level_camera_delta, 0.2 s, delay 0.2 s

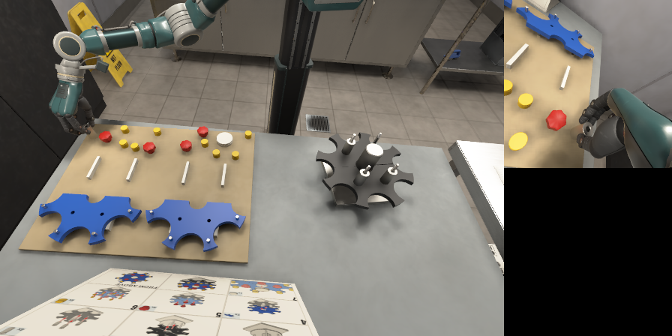R -482 555 544, 2 100 0, -30 1 -95, 16, tips 15 29 124, 24 58 126, 6 62 125, -10 41 65, -22 40 59. Base. Camera 611, 3 81 59, 100 -4 0

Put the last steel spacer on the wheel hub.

R545449496500486500484t501516496i498493497m499491497r500500496l501501497 B500500500
